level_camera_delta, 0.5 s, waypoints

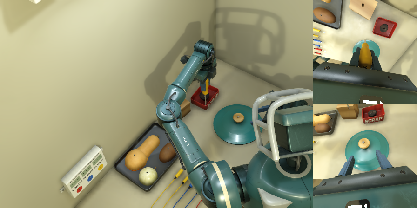R 262 1450 1031, -66 67 35, 48 1 88, 64. L 54 1310 1107, 1 100 0, 56 0 83, 27. Base. Camera 1552, -9 78 61, 99 11 0

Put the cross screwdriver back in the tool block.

R514468492 L390506535500467501473 B500500500
